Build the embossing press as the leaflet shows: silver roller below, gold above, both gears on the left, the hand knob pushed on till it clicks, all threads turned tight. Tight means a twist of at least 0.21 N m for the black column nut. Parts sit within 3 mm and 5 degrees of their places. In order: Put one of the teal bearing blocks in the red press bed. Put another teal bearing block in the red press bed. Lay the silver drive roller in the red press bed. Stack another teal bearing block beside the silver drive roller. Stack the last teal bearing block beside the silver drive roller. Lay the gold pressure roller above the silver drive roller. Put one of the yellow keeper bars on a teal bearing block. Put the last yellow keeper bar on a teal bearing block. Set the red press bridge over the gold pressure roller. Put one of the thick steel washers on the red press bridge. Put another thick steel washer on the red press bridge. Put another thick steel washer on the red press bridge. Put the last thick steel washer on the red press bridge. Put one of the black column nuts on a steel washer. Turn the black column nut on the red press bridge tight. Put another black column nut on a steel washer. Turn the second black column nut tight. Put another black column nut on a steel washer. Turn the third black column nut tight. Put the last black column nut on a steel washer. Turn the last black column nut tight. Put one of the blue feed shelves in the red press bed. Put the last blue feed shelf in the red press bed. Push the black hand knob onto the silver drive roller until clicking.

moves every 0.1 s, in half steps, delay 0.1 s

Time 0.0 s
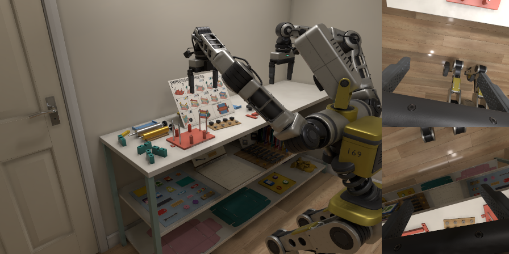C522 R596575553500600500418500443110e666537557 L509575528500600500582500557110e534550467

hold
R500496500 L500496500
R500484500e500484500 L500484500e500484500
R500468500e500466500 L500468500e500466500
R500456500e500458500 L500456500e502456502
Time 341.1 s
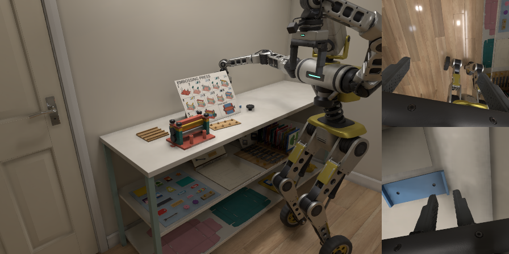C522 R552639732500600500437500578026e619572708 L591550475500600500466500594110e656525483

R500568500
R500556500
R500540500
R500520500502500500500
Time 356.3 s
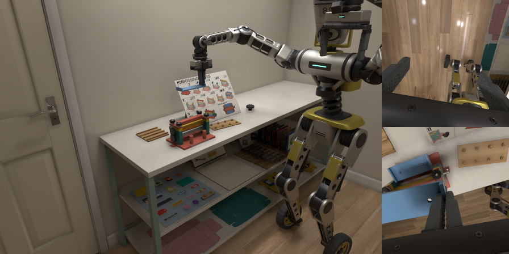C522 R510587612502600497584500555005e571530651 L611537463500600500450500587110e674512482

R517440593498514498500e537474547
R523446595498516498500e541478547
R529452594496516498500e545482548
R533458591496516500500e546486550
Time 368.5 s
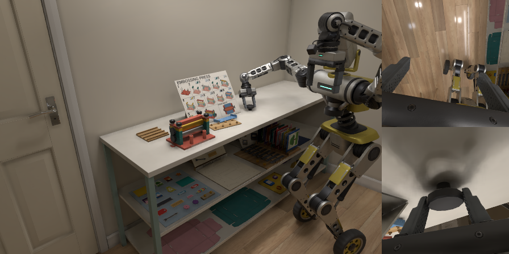C522 R594652692511582444598500520054e655583719 L611567485500600500466500594110e676542492

hold
hold
hold
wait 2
R500494500 L500496500
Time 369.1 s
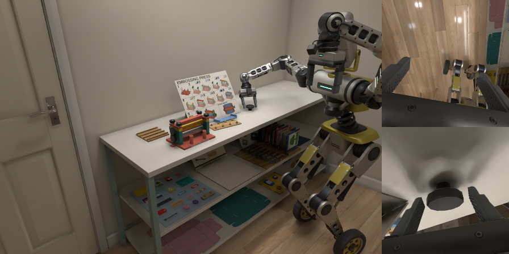C522 R594652692511582444598500519072e656583719 L611567485500600500466500594110e676542492

R500482500e498482500 L500482500e500482500
R500466500e498464500 L500466500e500464500
R500456500e498458500 L500454500e500456502
R500450500e502458500 L500448500e495456505
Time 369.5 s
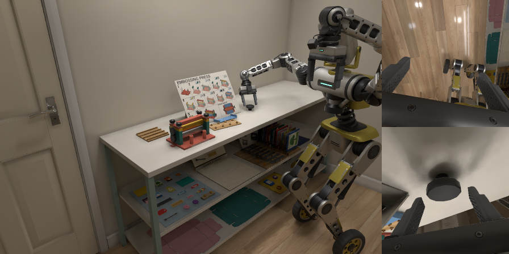C522 R594647693511582444598500519072e656579719 L611562485500600500466500594110e676538493

R500454500e500458500 L500454500e498458502
R500458500e498460500 L500460500e500460500
R500464500e498462500 L500466500e502462498
R500476500e494466499 L500476500e505466493
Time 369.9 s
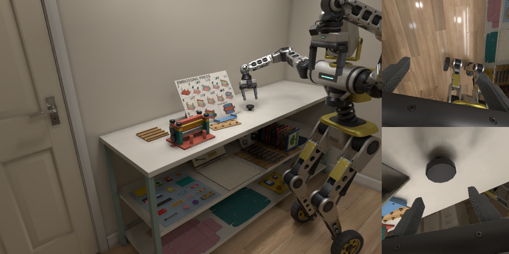C522 R594636693511582444598500519072e656570719 L611551485500600500466500594110e675529493

hold
hold
hold
hold
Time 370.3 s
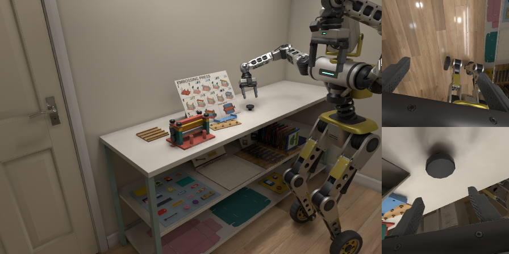C522 R594635692511582444598500519072e655565719 L611550484500600500466500594110e676525492

hold
R500478500
R500456500502496500500
R504444502508480501500 L500500500
R506446501516464504500
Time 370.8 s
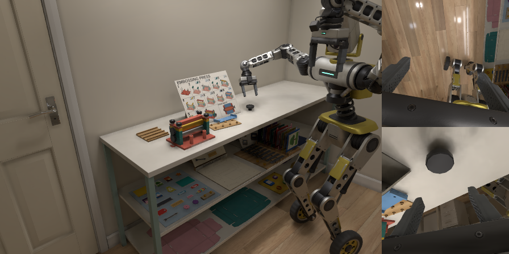C522 R594630693511582445598500520072e657564719 L611550485500600500466500594110e676525492

R506460497525448509500
R507476493530436516460
R505490489530432520460e492510501
R504498486526430521466
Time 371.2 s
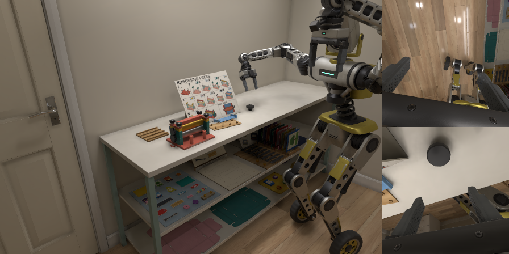C522 R595621692522592467584500555060e655564719 L611550485500600500466500594110e676525492

R500502486521430525500
R502506484515428524500
R502506482509426521500
R500506480506426519500
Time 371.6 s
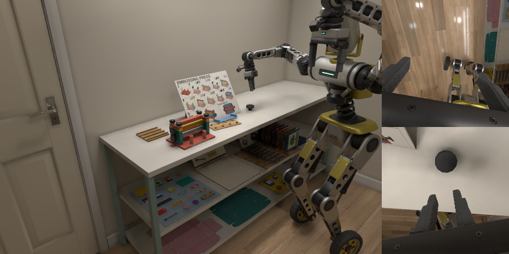C522 R596621689515599493543500591026e655565719 L611550485500600500466500594110e676525492

R500506480502426516500
R501506478499424510500
R501506478497422506500e500512502
R499506478498422504500
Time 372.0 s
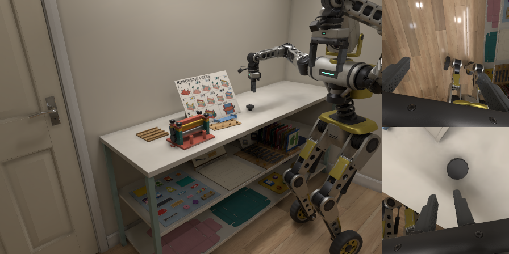C522 R596622684504600501486500599026e657564719 L611550485500600500466500594110e676525492

R499508478500422500500
R496510479502422498500
R492512483500422500500
R488512484500422500500
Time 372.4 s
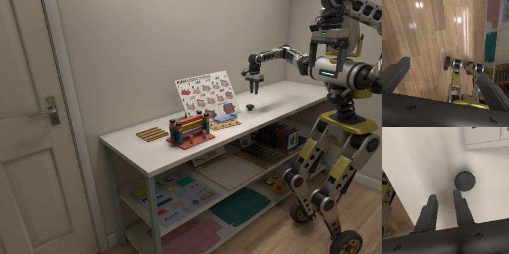C522 R596624680502600503432500574026e654566719 L611550485500600500466500594110e676525492

R483514488500422500500
R479514489496422501500
R477514493492424501500
R476514495490424501500
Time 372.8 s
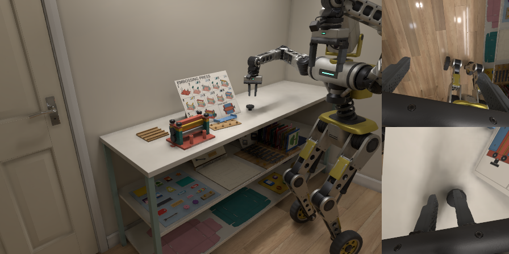C522 R592627677500600502403500522026e650568719 L611550485500600500466500594110e676525492

R476516497488424501500
R474514499486428500500
R478512501488444499500
R486508500492462497500
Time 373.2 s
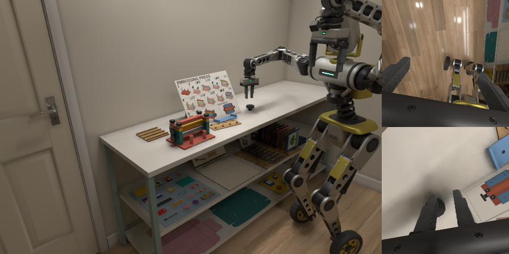C522 R586631676501600493406499466026e646569718 L611550485500600500466500594110e676525492

R492504499496480498500
hold
hold
hold
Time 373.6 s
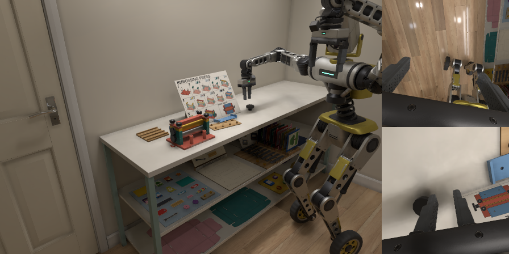C522 R584632676505599490413499450026e644570718 L611550485500600500466500594110e676525492

B505500505
B517500517
R498502500 B530501530
R496502498 L495504495 B537501536
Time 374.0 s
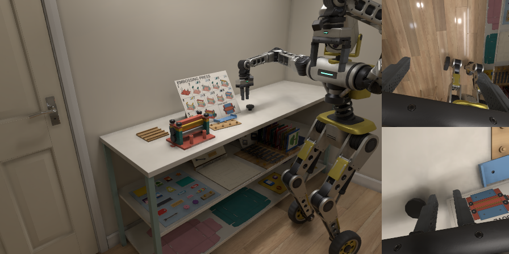C522 R578631671504599490415498447026e638570716 L611549481500600500463500593110e675525491

R498500498 B532501530
B516500516
hold
hold
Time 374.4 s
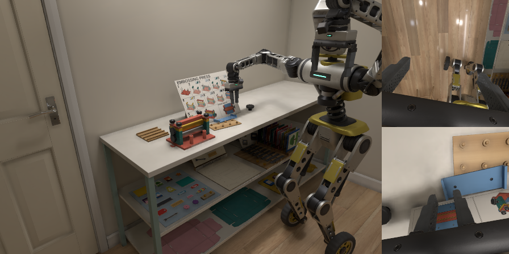C522 R562632657506599491419499441026e616570706 L608550470500600500456500590110e673525485

hold
hold
hold
hold
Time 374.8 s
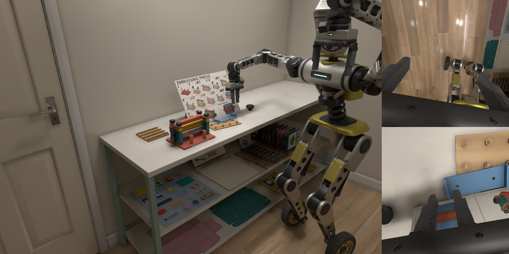C522 R563632658506599491419499441026e618570706 L609550471500600500457500590110e673525485

R498518504
R495538507
R495558511502500502500
R492570513
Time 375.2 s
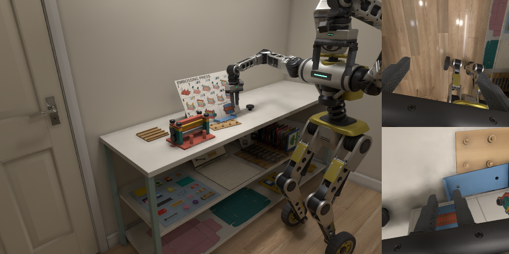C522 R562637659505599491419499441026e617570706 L609550471500600500456500590110e673525485

R493570509500498502500
R495560505
R498544504
R500530502
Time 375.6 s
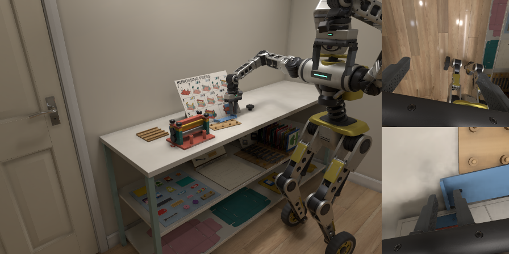C522 R561650661504599491420498441026e614572705 L609550471500600500456500590110e673525485

R500516500
hold
hold
R500498500502500500474
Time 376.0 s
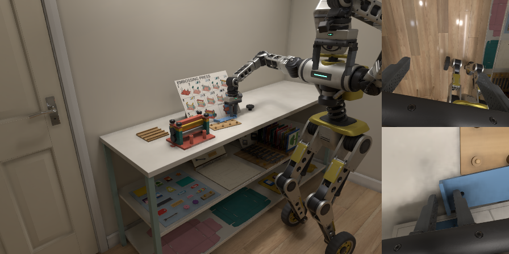C522 R561655661504599491420498441026e613573705 L609550471500600500456500590110e673525485

hold
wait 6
R502500500
hold
hold
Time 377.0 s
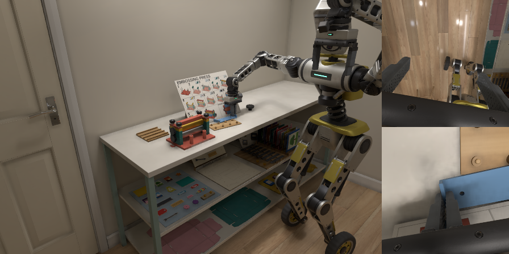C522 R561655661504600492420498441005e613573705 L609550471500600500456500590110e673525485

hold
R500480500
R501460494
R498448466
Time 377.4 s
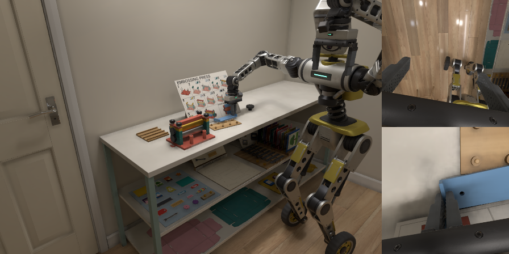C522 R561652661504600492420498441005e614572705 L609550471500600500457500590110e673525485

R494450431
R492464400502498500500
R490478386504498502500
R491484380502498502500
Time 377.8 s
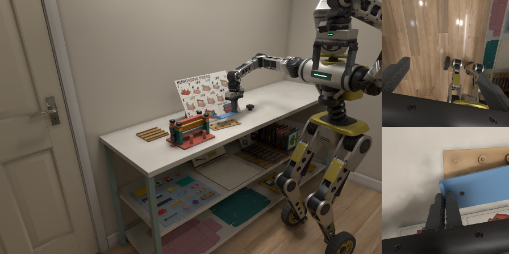C522 R560643644504600493420499440005e608576702 L609550471500600500456500590110e673525485

R491486378502498502500e417548435
R487486379502498502500e415542419
R480484381502498502500e420532412
R466482387502496502500
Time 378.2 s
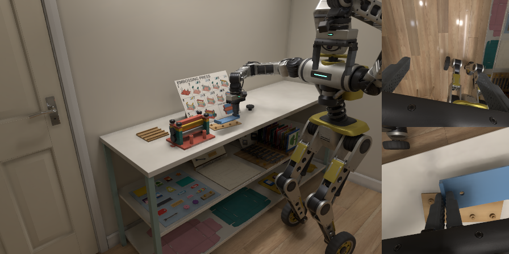C522 R558640621503600495421499439005e590587688 L609549471500600500457500590110e673525485

R448482395502496502500
R429480407502498502500
R413480421504498502500
R399480433
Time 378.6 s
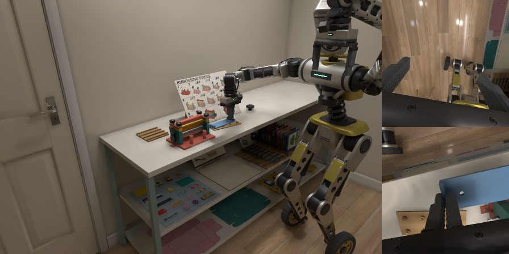C522 R547636598502600497422500438005e575590664 L609550471500600500456500590110e673525485

R394482445501498504500
R398492461
R406504474501498504500
R432520494
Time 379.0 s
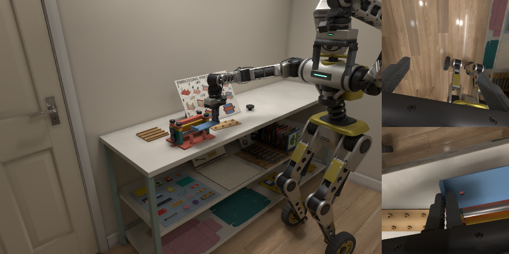C522 R523632584501600500423501437005e569587641 L609550471500600500456500590110e673525485

R460530511
R482526516
hold
hold
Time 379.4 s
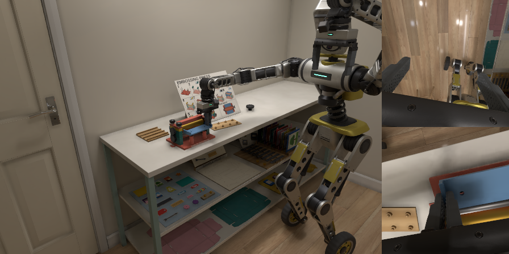C522 R516637585500600500423500436005e569586633 L609549471500600500457500590110e673525485

hold
hold
R498504500
R498508498
R500510498502500502500
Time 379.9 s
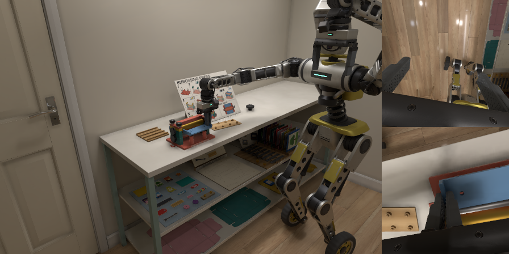C522 R515637585500600500423500436005e569586633 L609550471500600500456500590110e673525485

R500510500
R498510500
R500510500
R500510500
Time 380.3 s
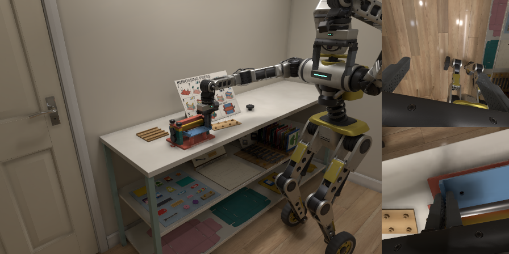C522 R515640585499600501423500436005e569587633 L609550471500600500456500590110e673525485

R500508502
R500506500
hold
hold
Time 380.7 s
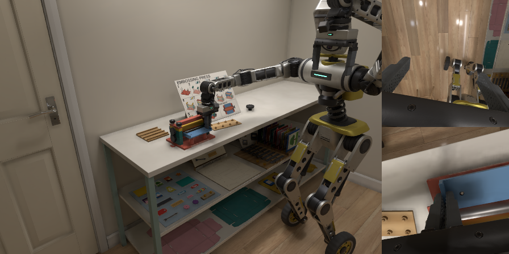C522 R515641585499600501423500436005e569588633 L609549471500600500456500590110e673525485

R500502500500500498511
hold
R500502500500500500500
hold
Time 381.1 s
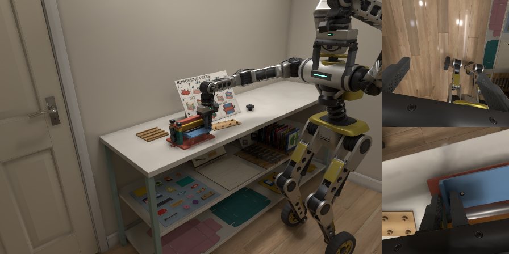C522 R515642585500600501423500436016e569588632 L609550471500600500456500590110e673525485

R500500500
R500488500
R500470500
R516460504500506500500
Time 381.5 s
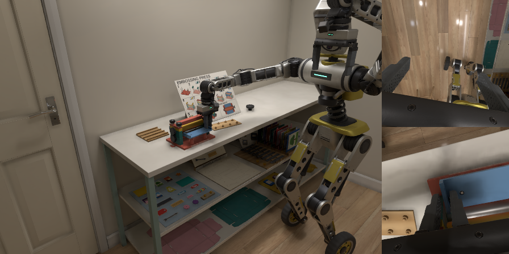C522 R515641585500600501423500436016e569588633 L609550471500600500456500590110e673525485

R537460509502516500500
R562458518502532502500
R585458529502548502540
R596460542504562500540
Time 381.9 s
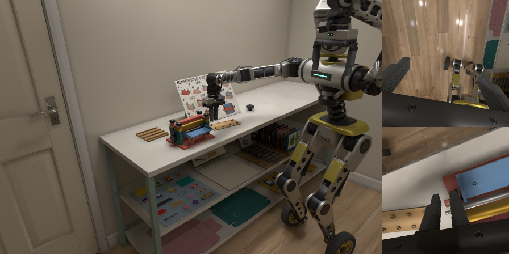C522 R525630588498600502413499451019e569586642 L609550471500600500457500590110e673525485

R594464552506572499538e515480578
R587472559506576499500e519464579
R579478566506578497500e523472573
R572484567506578497500
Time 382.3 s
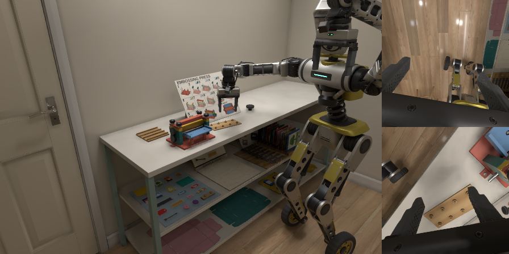C522 R545623600499600506400499503072e572582660 L609550471500600500457500590110e673525485

R568490569506578497500
R564494572505578495500
R559494574505578495500
R557496574505578495500
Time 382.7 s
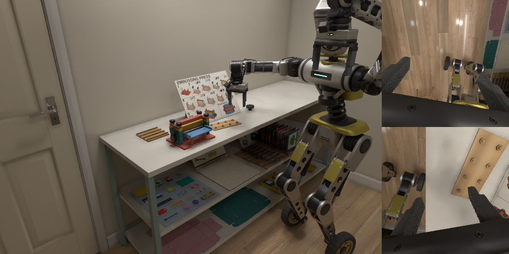C522 R559621615506599508419500558072e579580675 L609550471500600500456500590110e673525485

R557498574503578494500
R555502573503578494500
R553502575503578492500
R553504577501578494500
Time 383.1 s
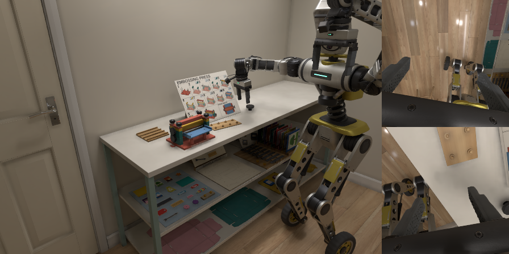C522 R572621632513599505465500594072e592578692 L609550471500600500456500590110e673525485

R553506581501578494500
R550508585501576494500
R548512588500576496500e628472542
R545516596499576496500e641476531
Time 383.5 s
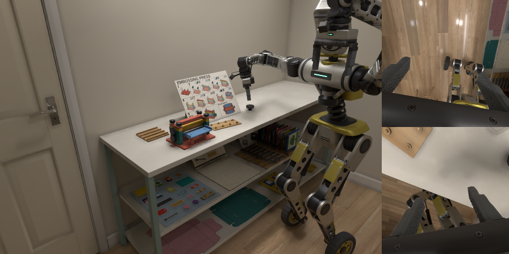C522 R583622650517598496524500597072e616573706 L609550471500600500456500590110e673525485

R542520604499576496500
R535528609499562496500
R526534614500542498500
R514538615500524500500e561494493
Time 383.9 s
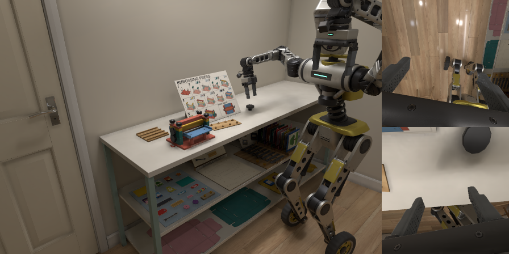C522 R590627670516598486566500575072e646567710 L609549471500600500457500590110e673525485

R501544609500512500500e527504497
R493540588502504500500e502506500
R490530561
R490518535502500500500
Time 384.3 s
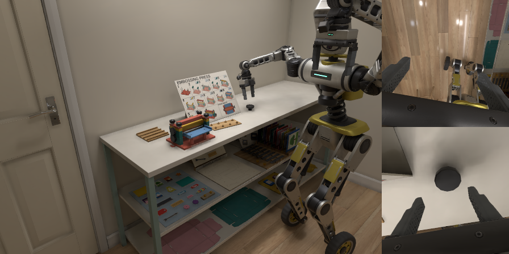C522 R591636695514598484575500566072e654567710 L609550471500600500456500590110e673525485

R494508513
hold
hold
R500500498500500498500
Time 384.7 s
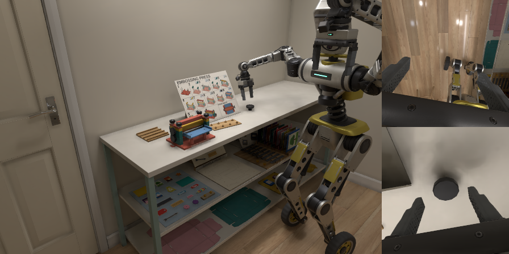C522 R590638698514598484575500566072e652567710 L609550471500600500456500590110e673525485

R503508494491500493500
R507516489482500486500
R512526483471500474500
R517534480464500467500
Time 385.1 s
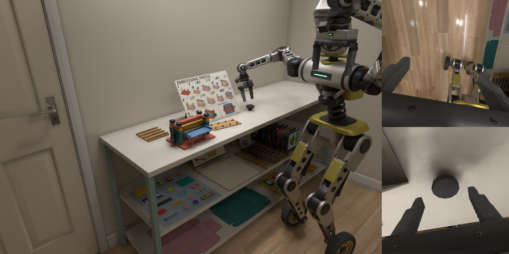C522 R591641696522594475575500566072e650568710 L609550471500600500457500590110e673525485

R514540484469500474500e447526504
R509540489480500483500
R505534495491500493500
R500528498
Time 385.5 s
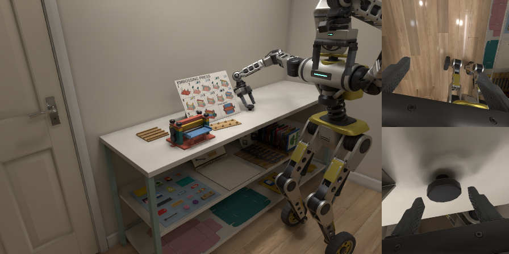C522 R594649693538582457575500566072e639572711 L609549471500600500457500590110e673524485

R500516500
R500504500500500500469
hold
R500500500
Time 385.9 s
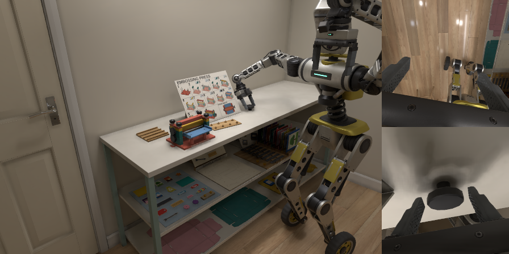C522 R594652693538582457575500566058e636573711 L609550471500600500456500590110e673525485

hold
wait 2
R502484498
R505464491
R516448468502502500500
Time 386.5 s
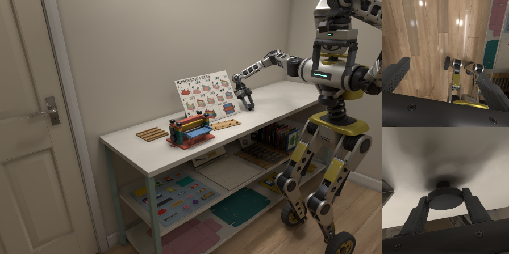C522 R594651693538582457575500566054e637572711 L609550471500600500456500590110e673525485

R523436442504502502500e555486499
R511430425511500509500e553484496
R492430414520496519500e529486495
R467440409527490525500e492498501
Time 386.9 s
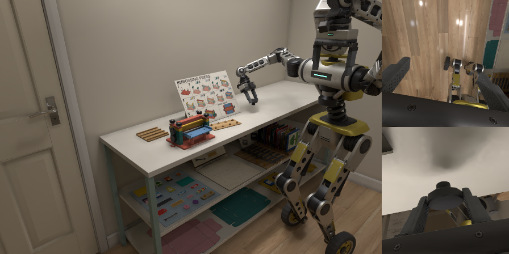C522 R597637681534586461576500565054e647569710 L609550471500600500456500590110e673525486

R444452411531484530500
R426466410531480530500
R420478410527476529500
R419486407521470527500
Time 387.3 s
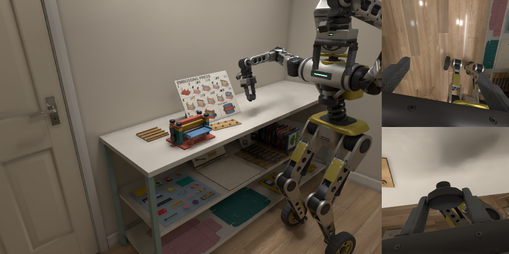C522 R587626662517597485568499574054e636569710 L609550471500600500456500590110e673524485

R419492405517464526500
R421500404513458526500
R424508400511452526500
R428512394509444527500
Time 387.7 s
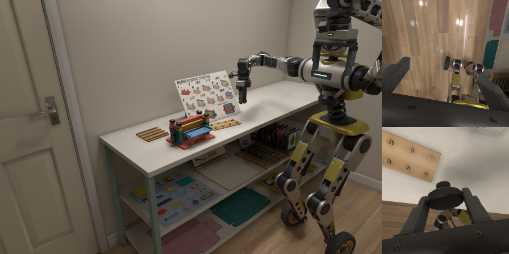C522 R569625641499600501545500589054e607575702 L609550471500600500456500590110e673524485

R433516393508438529500
R441520392504436535500
R445520392499434540500e454518448
R451520393495434544500
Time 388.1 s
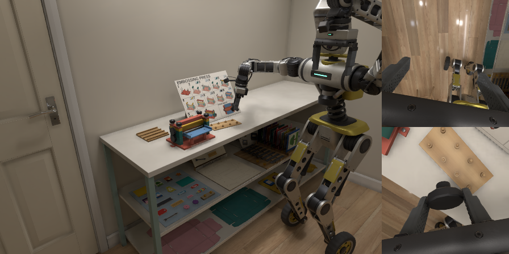C522 R554628617475597501502500600054e587583685 L609550471500600500456500590110e673524485

R455518394488438545500
R461518394482440544500
R463518395479440544500
R459518394475444541500
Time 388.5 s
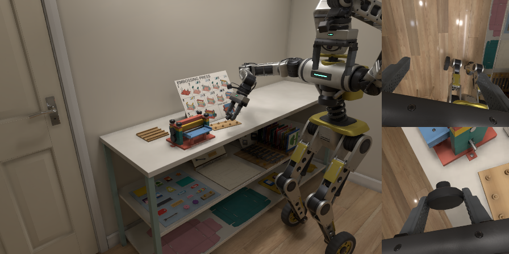C522 R545632592450583475456500590054e581588677 L609549471500600500457500590110e673525485

R458516400471450537500
R463512425477462525500e496520485
R471508454486476516500e494510485
R482504480
